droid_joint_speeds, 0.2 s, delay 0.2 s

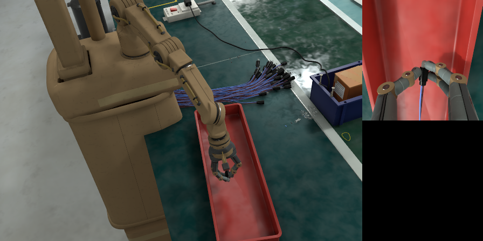R joints 71 96 29 -12 50 103, 212 -435 55, 8 -19 -98, -99 11 -10, 6, tips 0 -9 120, 10 10 122, -10 12 123. Torso joints 539. Camera 16 -1102 970, 9 72 -69, 96 -25 -13

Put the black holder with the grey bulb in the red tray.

[0.02, 0.20, -0.20, 0.06, -0.16, 0.06, 1.00, 0.000, 0.000, 0.000, 0.000, 0.006, 0.005, 0.000, 0.000, 0.000, 0.000]
